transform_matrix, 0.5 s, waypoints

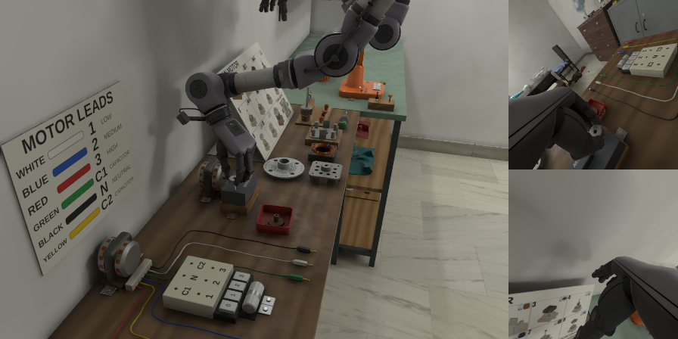R 463 -203 391, 13 1 -99, 73 -67 9, 96, tips 15 -12 123, 26 105 124, 5 106 125, -16 106 122, -40 102 103. L 417 348 100, 0 0 -100, 91 -42 0, 16, tips 16 -30 124, 22 -61 126, 5 -61 125, -12 -43 56, -28 -40 50. Base. Camera 126 1180 619, 24 -84 -49, -96 -28 0
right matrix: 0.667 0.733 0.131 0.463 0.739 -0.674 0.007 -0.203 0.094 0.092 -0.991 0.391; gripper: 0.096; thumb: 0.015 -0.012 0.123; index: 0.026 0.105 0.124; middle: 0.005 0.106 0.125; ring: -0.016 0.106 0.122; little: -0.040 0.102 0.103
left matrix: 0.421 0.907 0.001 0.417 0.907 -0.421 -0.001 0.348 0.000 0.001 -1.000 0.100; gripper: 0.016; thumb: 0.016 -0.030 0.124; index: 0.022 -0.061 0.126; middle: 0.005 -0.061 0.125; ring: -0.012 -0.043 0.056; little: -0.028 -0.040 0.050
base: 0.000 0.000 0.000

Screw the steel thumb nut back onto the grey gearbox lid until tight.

right matrix: 0.667 0.733 0.131 0.463 0.739 -0.674 0.007 -0.202 0.093 0.092 -0.991 0.391
left matrix: 0.417 0.909 0.001 0.417 0.909 -0.417 -0.004 0.348 -0.003 0.003 -1.000 0.094; gripper: 0.001; thumb: 0.018 -0.052 0.116; index: 0.021 -0.048 0.122; middle: 0.005 -0.051 0.120
